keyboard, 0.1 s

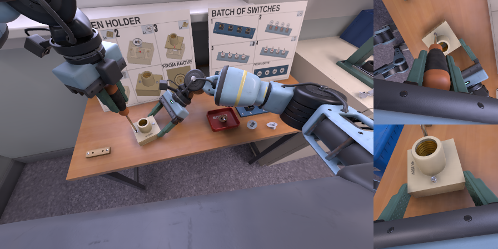R -114 398 259, -71 57 -42, -51 1 86, 86. L -176 243 224, 1 100 -1, 35 0 94, 29. Camera 425, 0 84 54, 100 0 0

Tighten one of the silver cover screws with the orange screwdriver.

R> x9 L> s1 e12 x28
